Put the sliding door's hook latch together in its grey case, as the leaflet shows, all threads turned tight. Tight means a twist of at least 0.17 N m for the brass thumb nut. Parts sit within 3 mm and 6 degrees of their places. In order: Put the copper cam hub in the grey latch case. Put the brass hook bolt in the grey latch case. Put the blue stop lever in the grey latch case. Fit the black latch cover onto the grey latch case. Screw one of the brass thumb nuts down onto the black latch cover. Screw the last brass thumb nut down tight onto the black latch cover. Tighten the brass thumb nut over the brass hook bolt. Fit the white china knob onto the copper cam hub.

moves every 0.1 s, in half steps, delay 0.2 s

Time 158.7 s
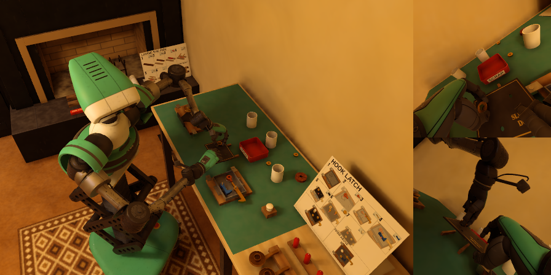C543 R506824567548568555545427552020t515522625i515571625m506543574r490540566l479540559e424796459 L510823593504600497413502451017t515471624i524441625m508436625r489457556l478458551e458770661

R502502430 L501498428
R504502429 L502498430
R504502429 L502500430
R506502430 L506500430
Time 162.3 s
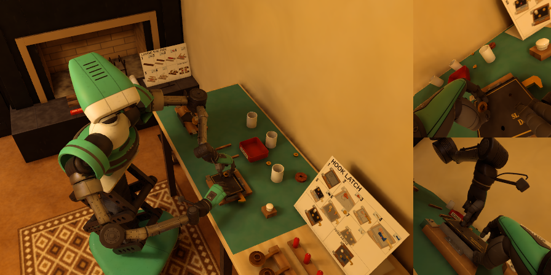C543 R513830523548568555545427552019t515524624i515571625m506543574r490540566l479540559e403809452 L517829548504600496413502451017t516471624i524441625m508436625r489457556l478458551e482778622

R494508496 Li498508497m497518491
R489506491t500498500
R482504485
R472498474
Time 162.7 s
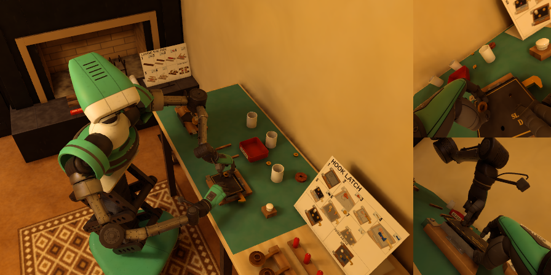C543 R512831523548568555545427552019t515524624i515571625m506543574r490540566l479540559e403810452 L517829548504600496413502451017t516471624i524441625m507436625r489457556l478458551e482778622

R464492463e464478463
R458486455
R458484455
R462486462
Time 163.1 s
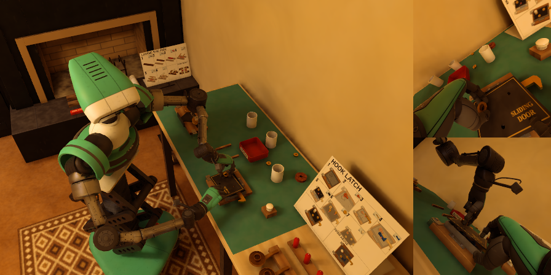C543 R506829517548568555545427552020t515522624i515571625m506543574r490540566l479540559e395808446 L517829548504600496413502451016t516470623i524442625m505436625r489457556l478458551e482778622

R472490474
R485496486
R496500495
hold
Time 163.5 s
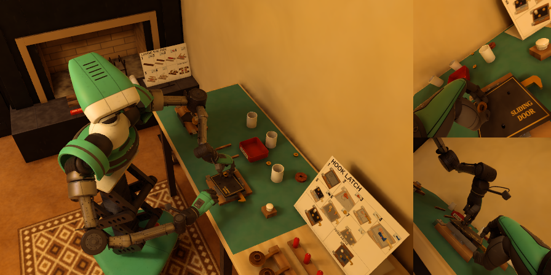C543 R499826510548568555545427552020t515522624i515571625m506543574r490540566l479540559e388805443 L517829548504600496413502451016t516470623i524442625m505436625r489457556l478458551e482778622

hold
Lt500473489
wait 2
L503502501
L505502503
L508502504502502499500
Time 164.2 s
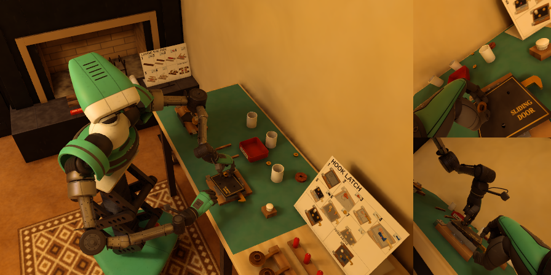C543 R499826510548568555545427552020t515522624i515571625m506543574r490540566l479540559e388806443 L517829548504600496413502451016t516470623i524442625m505436625r489457556l478458551e482778622

L508502506
L508502506500502500500
L508502506500502500500
L508502506
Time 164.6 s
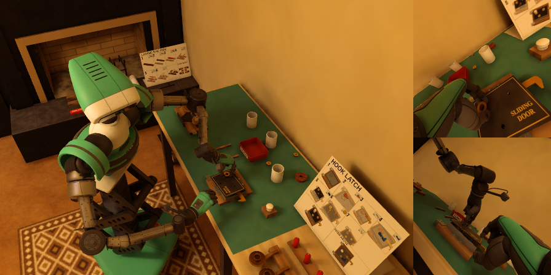C543 R499826510548568555545427552020t515522624i515571625m506543574r490540566l479540559e388806443 L519829549504600497412502452016t516470623i524442625m505436625r489457556l478458551e482778623

L508502504499502498500
L508502504
L506502504500502500500t499473489m501519491
hold
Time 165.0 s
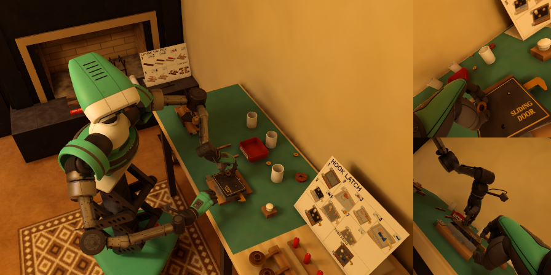C543 R499826510548568555545427552020t515522624i515571625m506543574r490540566l479540559e388806443 L520829550505600496412502453016t516470623i524441625m504436625r489457556l478458551e481777624

L503502503500502500500
hold
hold
hold
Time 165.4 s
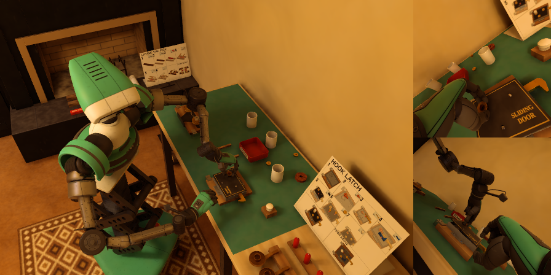C543 R499826510548568555545427552020t515522624i515571625m506543574r490540566l479540559e388806443 L521829550504600496411502454017t515470623i524442625m507436625r489457556l478458551e481777625

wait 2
L498500501
L498504501
L498508501
L500510500
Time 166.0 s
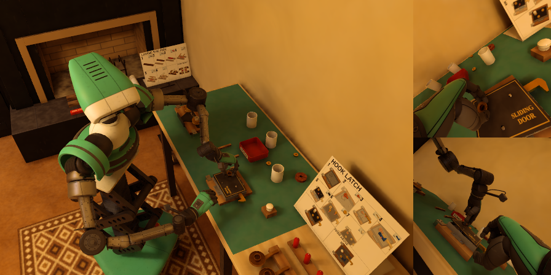C543 R499826510548568555545427552020t515522624i515571625m506543574r490540566l479540559e388805443 L521830550505600496411503454017t515470623i524442625m507436625r489457556l478458551e481778625

L500510500
L499510498
L497508499
L497506499
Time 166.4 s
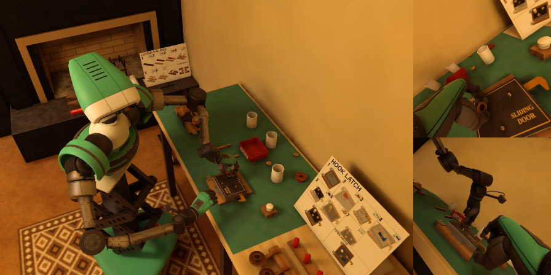C543 R499826510548568555545427552020t515522624i515571625m506543574r490540566l479540559e388806443 L521831550505600496411502454017t515470623i524442625m507435625r489457556l478458551e481778625

L498506501
hold
Lt501473489i499506498
L500500500500500500500
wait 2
L500502500
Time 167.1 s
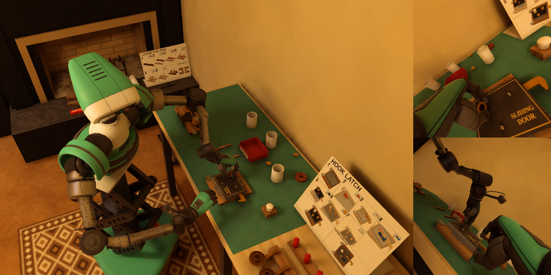C543 R499826510548568555545427552020t515522624i515571625m506543574r490540566l479540559e388806443 L521832550505600496411503454016t514470623i524442625m507435625r489457556l478458551e481778624

Lt501476491i498505498m499517492
Lt500490497i499502499m499507497
Lt500501500i500499500m499500500
Lt500501500m500499500
Lt500501500i500498500m501499500
Lt500501500i500498500m501498500
Lt500504500i500495500m500496500
Lt500510500i500487500m499490499r501502503l500500503
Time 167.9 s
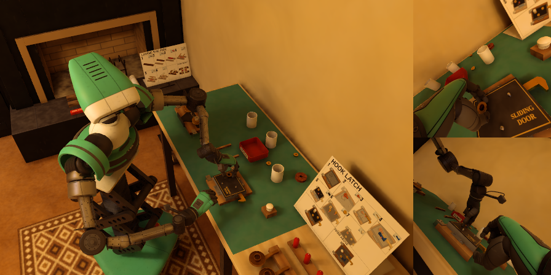C543 R499826510548568555545427552020t515522624i515571625m506543574r490540566l479540559e388806443 L521832550505600496411503454021t514473624i524440625m507433625r489457556l478458551e481778624

Lt500508501m499491500r500502506l501502505
Lt501504500m499496500r500501505l500501503
Lt501500500r500500503l501502505
Lm500502500r500500502
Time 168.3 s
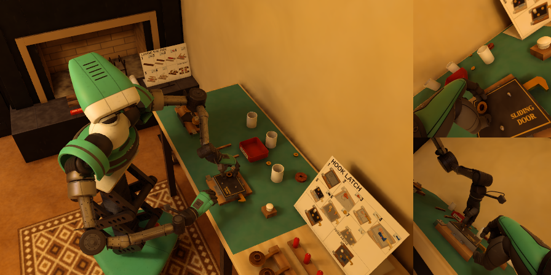C543 R499826510548568555545427552020t515522624i515571625m506543574r490540566l479540559e388806443 L521832550505600496411503454040t514481624i524428625m506424625r490459560l478460555e481778624

Lr500500502
L500488500i500499500r500500502l500500502
L500468500r500500502
L500450500r500500502
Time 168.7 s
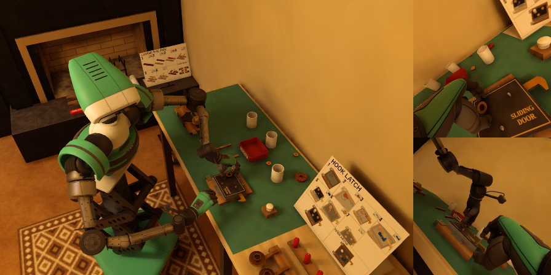C543 R499826510548568555545427552020t515522624i515571625m506543574r490540566l479540559e388806443 L521832550505600496411503454039t515480624i524427625m506426625r490459563l479461558e481778625

L500446500r500500502
L500460500l501500500
L500482500
hold
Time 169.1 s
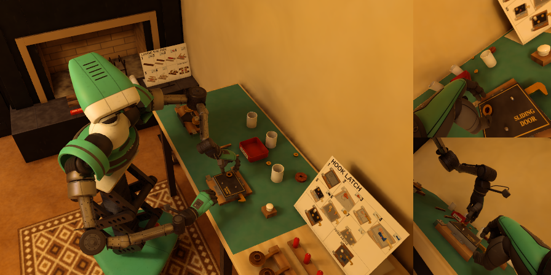C543 R499826510548568555545427552020t515522624i515571625m506543574r490540566l479540559e388805443 L521822550505600496411503454040t515480624i524426625m506426625r490459565l478461560e482775625

hold
Li500500501
Lt500503501i499497501m500502499
Lt500511502i498488502m499515490
Lt500522501i495477500m499525474
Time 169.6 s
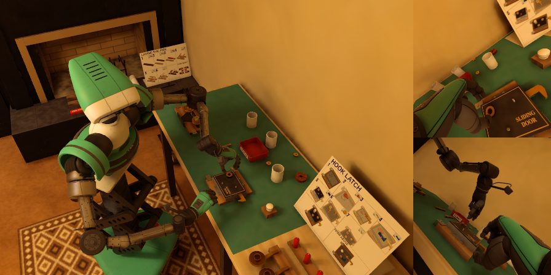C543 R499826510548568555545427552020t515522624i515571625m506543574r490540566l479540559e388806443 L521820550505600496411503454040t515481624i524425626m506426625r490459566l479461560e482775625

Lt500526499i493474498m500527459
Lt500521497i494481497m502515462
Li496491498m501506476
Lm500502492
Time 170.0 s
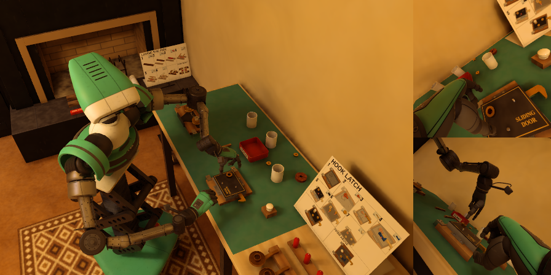C543 R499826510548568555545427552020t515522624i515571625m506543574r490540566l479540559e388806443 L521820550505600496411503454066t515507624i517397625m506456585r490459566l479461560e482775625

Lm500500496
Lt500501500
Lt500496501i499505501
L503494503t500487502i500511502
L511484507500502500500t500483501i500515501
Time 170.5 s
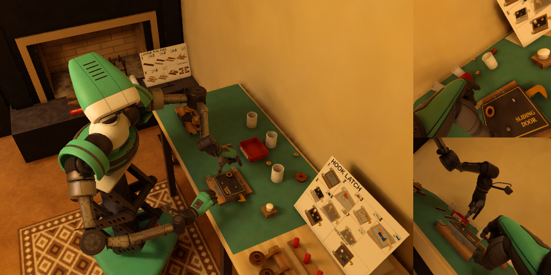C543 R499826510548568555545427552020t515522624i515571625m506543574r490540566l479540559e388806443 L521820550505600496411503454071t515512623i515396624m506456574r490459566l479461560e482775625

L524474515498506494500t500486500i500513500
L535470522496510489500t500489500i500511500
L544474530496512480500t500488500i500512500e487480542
L554482535494514475500t500491500i500512500e481482551
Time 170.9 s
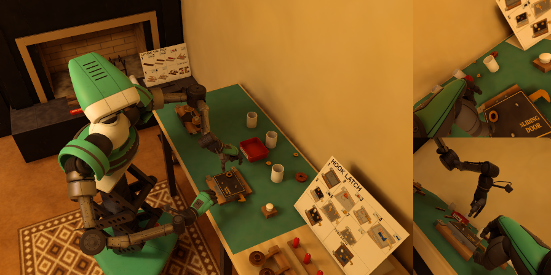C543 R499826510548568555545427552020t515522624i515571625m506543574r490540566l479540559e388806443 L524816552507600495410504457046t515495624i515412625m506456574r490459566l479461560e481774627

L558490540494516470500i500505500e477490552
L560494539498518469500t500497500i500504500e475494553
L562500540501518472500t500498500e477494546
L566500539505520477500t500497500i500502500
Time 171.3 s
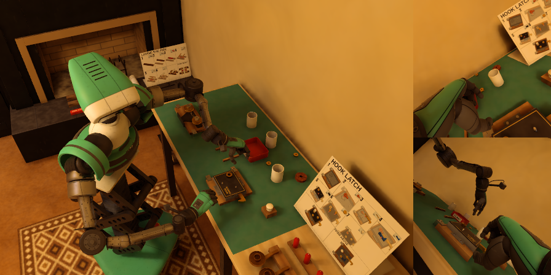C543 R499826510548568555545427552020t515522624i515571625m506543574r490540566l479540559e388806443 L537812560526596490408522467030t515485624i515423625m506456574r490459566l479461560e476772639

L568504540508520485500t500495499i500506499
L569508542510520492500t500501500i499500500
L569514542511520502500t500499500i500499500
L568520538512520511500t500501500
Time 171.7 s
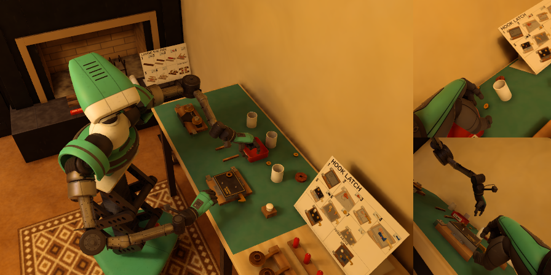C543 R499826510548568555545427552020t515522624i515571625m506543574r490540566l479540559e388806443 L551813568535593491407533482024t515481624i515427625m506456574r490459566l479461560e473771645

L566530533513520519500
L561538530513518527500
L551546525510516530500
L543552521508516531500
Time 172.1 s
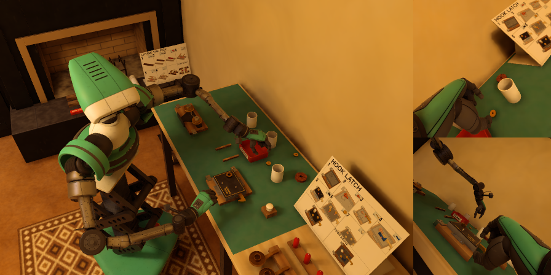C543 R499826510548568555545427552020t515522624i515571625m506543574r490540566l479540559e388806443 L564818576522597496402522497026t515482624i515425625m506456574r490459566l479461560e474771643

L533558516507514527500e520498459
L525558513505512521500
L518548509502508512500
L511538507500504506500
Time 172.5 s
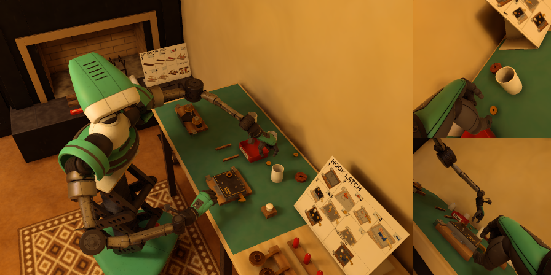C543 R499826510548568555545427552020t515522624i515571625m506543574r490540566l479540559e388805443 L571829579503600500400503508026t515482624i515425625m506456574r490459566l479461560e478772634

L506520504501502502500
hold
hold
L500502500
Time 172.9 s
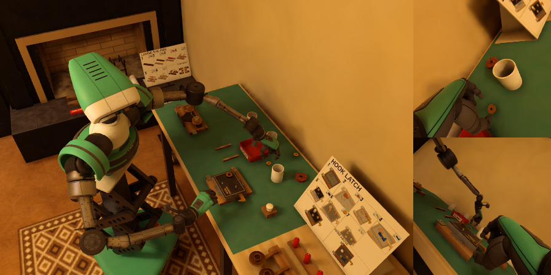C543 R499826510548568555545427552020t515522624i515571625m506543574r490540566l479540559e388806443 L572834580499600500401499510026t515482624i515425625m506456574r490459566l479461560e479774632

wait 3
L500504500
L499508498
L499512498
L499512498
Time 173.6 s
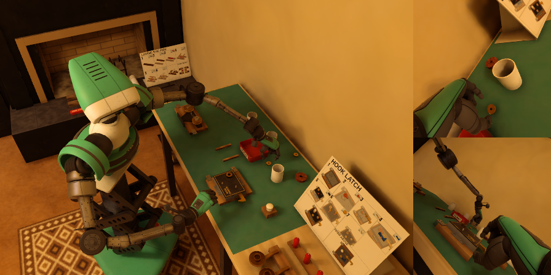C543 R499826510548568555545427552020t515522624i515571625m506543574r490540566l479540559e388806443 L572834580499600500401499510026t515482624i515425625m506456574r490459566l479461560e479774632

L499512498
L499512498499500498500
L500514500
L500514500
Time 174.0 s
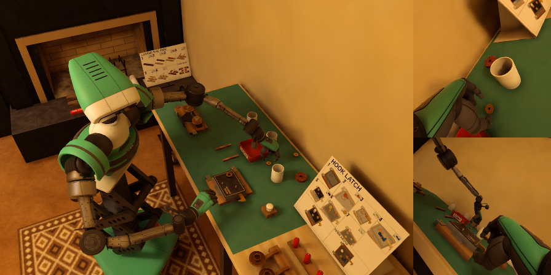C543 R499826510548568555545427552020t515522624i515571625m506543574r490540566l479540559e388806443 L572836580500600500401499510026t515482624i515425625m506456574r490459566l479461560e479775631

L500514500
L500512500
L500512500
L500512500
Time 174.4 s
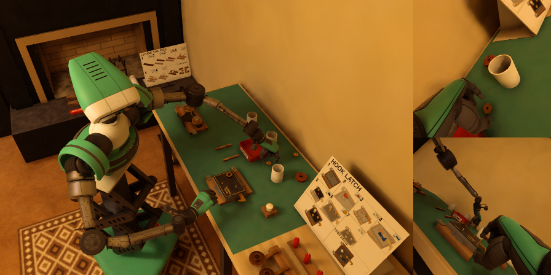C543 R499826510548568555545427552020t515522624i515571625m506543574r490540566l479540559e388806443 L572839580500600500401500510026t515482624i515425625m506456574r490459566l479461560e479776631

L500514500
L500514500
L500514500
L500514500
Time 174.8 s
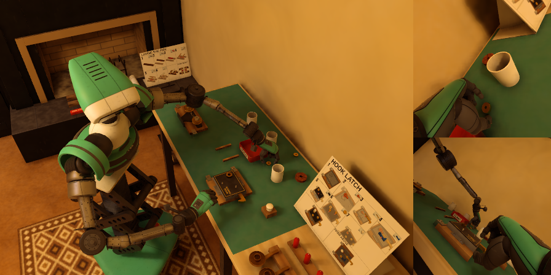C543 R499826510548568555545427552020t515522624i515571625m506543574r490540566l479540559e388806443 L572841580500600500401500510026t515482624i515425625m506456574r490459566l479461560e479777631

L500514500
L500502500
hold
L500502500
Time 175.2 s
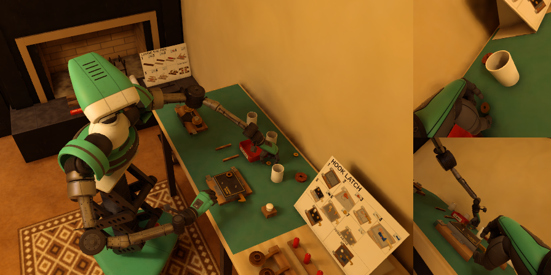C543 R498826510548568555545427552020t515522624i515571625m506543574r490540566l479540559e388805443 L572842580501600500401501510026t515482624i515425625m506456574r490459566l479461560e479777630

hold
hold
hold
Lt500497500i500504500
L500502500t500496500i500505500
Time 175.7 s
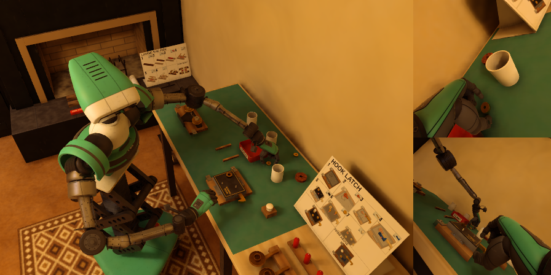C543 R499826510548568555545427552020t515522624i515571625m506543574r490540566l479540559e388806443 L572842580500600500401500510026t515482624i515425625m506456574r490459566l479461560e479777630

hold
Lt500496501i500505500
Li500505500
Lt500497500i500505500
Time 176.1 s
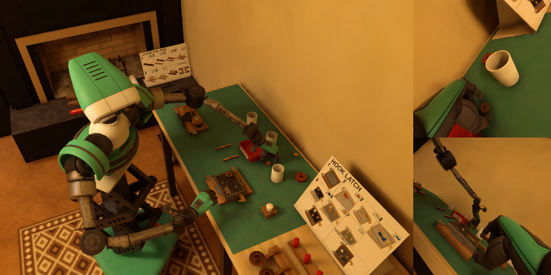C543 R499826510548568555545427552020t515522624i515571625m506543574r490540566l479540559e388806443 L572841580500600500401500510020t515478624i515429625m506456574r490459566l479461560e479777631

Lt500495500i500505500
Lt500495500i500505500
L500502500i500505500
Li500506500
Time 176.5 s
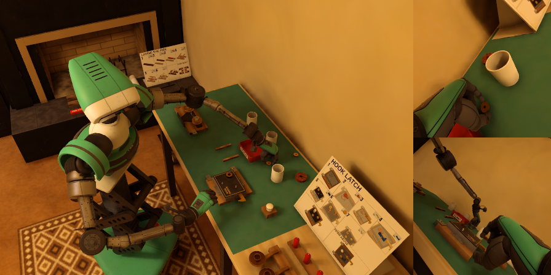C543 R499826510548568555545427552020t515522624i515571625m506543574r490540566l479540559e388806443 L572841580500600500401500510014t515474624i515434626m506456574r490459566l479461560e479777631

Lt500496499i500504499
Lt500491498i501507498m500500498r500500498l500500498
Lt501487496i502511496m500500497r500500497
Lm500500497l501500497
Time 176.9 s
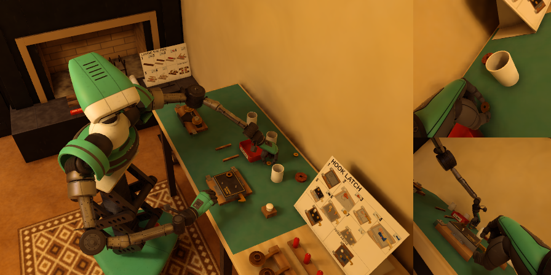C543 R499826510548568555545427552020t515522624i515571625m506543574r490540566l479540559e388806443 L572841580500600500401500510011t515472625i515437626m506456574r490459565l479461559e479777631

Lt501487496i502512496m500500497r500500497
Lm500500497r500500497l501499497
Lm500500497
Lm500500497r500500497l500500498
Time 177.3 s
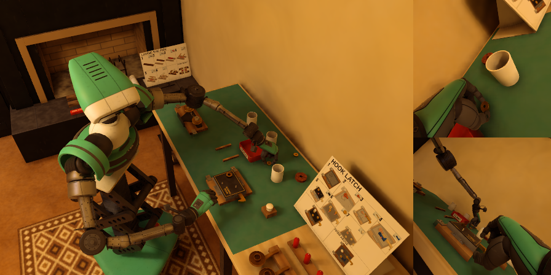C543 R499826510548568555545427552020t515522624i515571625m506543574r490540566l479540559e388806443 L572841580500600500401500510010t515471624i515437625m507456570r490460562l479460556e479777631

Lm500500497l500500498
hold
Lm500500497r500499497l500499498
hold
hold
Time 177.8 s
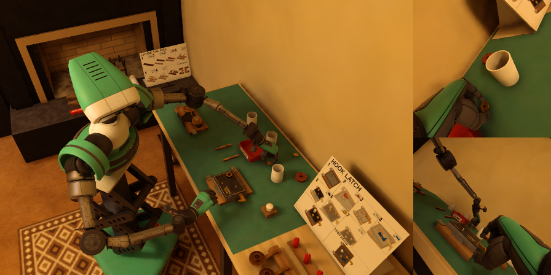C543 R499826510548568555545427552020t515522624i515571625m506543574r490540566l479540559e388806443 L572841580500600500401500510010t515471624i515437625m507456566r490460559l479460553e479777631

Lm500499498r500499499l500499499
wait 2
L500496500r499499499
L500482500
L500462500500502500500
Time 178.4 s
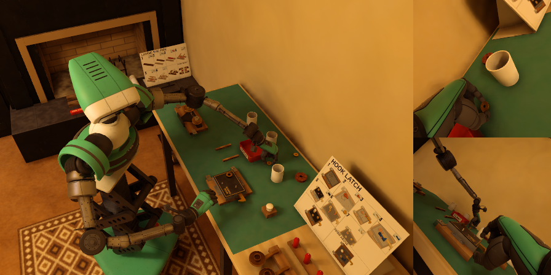C543 R499826510548568555545427552020t515522624i515571625m506543574r490540566l479540559e388806443 L572841580500600500401500510010t515471624i515437625m507455563r490458556l478458551e479777631

L497438497500506500500
L487424485500512500500
L463430460500518500500
L440446436500522500500
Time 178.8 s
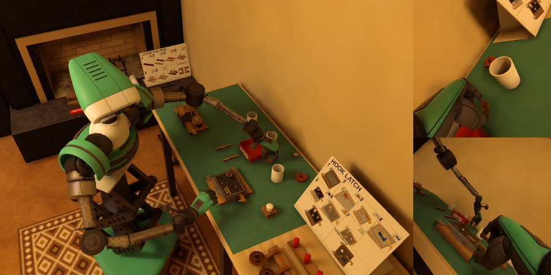C543 R499826510548568555545427552020t515522624i515571625m506543574r490540566l479540559e388806443 L572832579500600500401500513010t515471624i515437625m507455563r490458556l478458551e479773633

L427468421501526502500e494478515
L422484419501528502500e498482507
L421498417501530502500e500490500
L421500415498530501500e503496495
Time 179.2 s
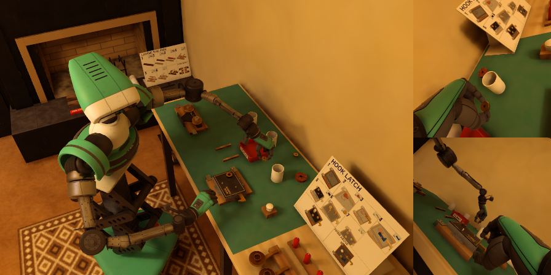C543 R499826510548568555545427552020t515522624i515571625m506543574r490540566l479540559e388806443 L560822566500600500404500529010t515471624i515437625m507455563r490458556l478458551e478770636

L420504413498530501500e505496490
L419504415499528503500
L422506419501524502500
L431508426500520500500
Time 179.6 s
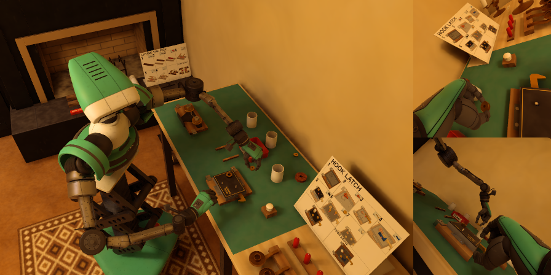C543 R499826510548568555545427552020t515522624i515571625m506543574r490540566l479540559e388806443 L544822549501600500412500548010t515471624i515437625m507455563r490458556l478458551e479770634

L450516445500512500500
L468518467498508501500
L484514484
hold
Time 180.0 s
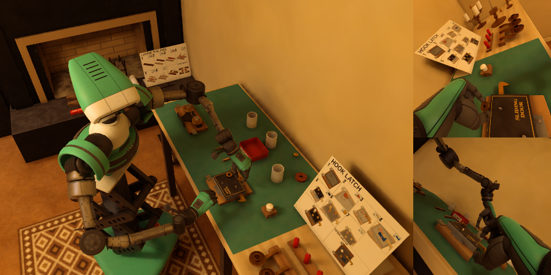C543 R499826510548568555545427552020t515522624i515571625m506543574r490540566l479540559e388805443 L532824536500600501418500558010t516471624i515437625m507455563r490458556l478458551e480772630

hold
L501502502
hold
hold
hold
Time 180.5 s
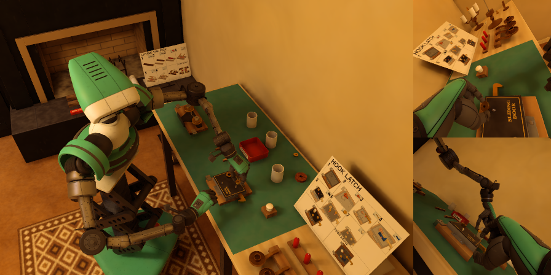C543 R499826510548568555545427552020t515522624i515571625m506543574r490540566l479540559e388805443 L530825535500600500419500559010t515471624i515437625m507455563r490458556l478458551e480773630

hold
L496506499
L493508498
L491510499
L491510499t500488497i502513496r500499500
L492512501
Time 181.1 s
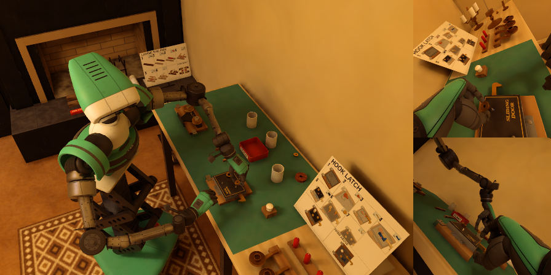C543 R499826510548568555545427552020t515522624i515571625m506543574r490540566l479540559e388805443 L530826535500600500419500559010t515471624i515437625m507455563r490458556l478458551e480773630

L494512500
L496512499
L497512499
L497514499
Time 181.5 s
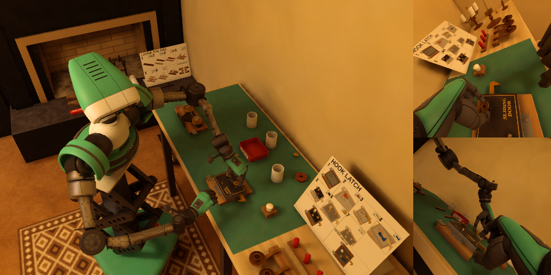C543 R499826510548568555545427552020t515522624i515571625m506543574r490540566l479540559e388805443 L528828535500600500419500559010t515471624i515437625m507455563r490457556l478458551e480774630

L500514500
L500514500
L501514502e502490499
L498514501
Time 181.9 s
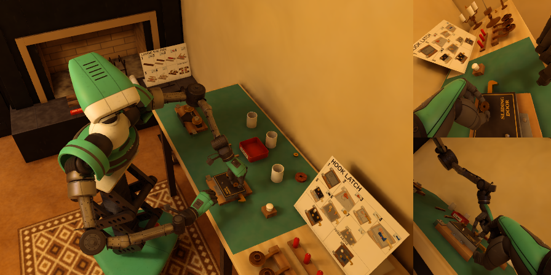C543 R499826510548568555545427552020t515522624i515571625m506543574r490540566l479540559e388805443 L528830535500600500419500559010t515471624i515437625m507455563r490457556l478458551e480775630

L498512501
L500502500
hold
hold
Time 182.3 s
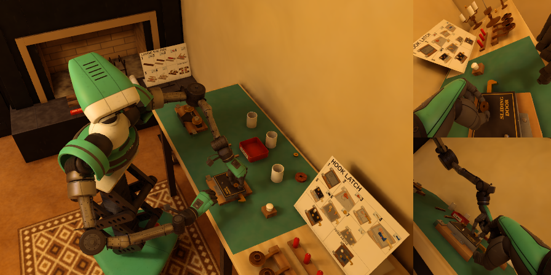C543 R499826510548568555545427552020t515522624i515571625m506543574r490540566l479540559e388806443 L528831535500600499419501559010t514471624i515437625m507455563r490457556l478458551e480774630

L498502501
hold
Lt502488497
L498502501500510500500
L498502501500540500500
L499504503500570500500
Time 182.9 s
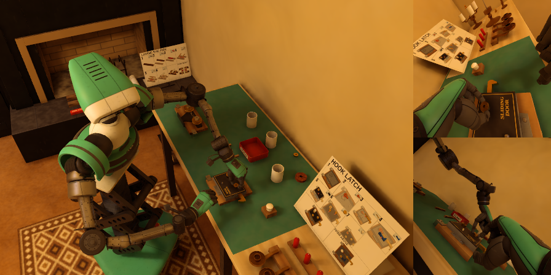C543 R499826510548568555545427552020t515522624i515571625m506543574r490540566l479540559e388806443 L528831535500600500420500560010t515471624i515437625m507455563r490457556l478458551e480774630

L501502502500586500500
L501502502500588500500
L500502500498588501500
L500502500498588501500
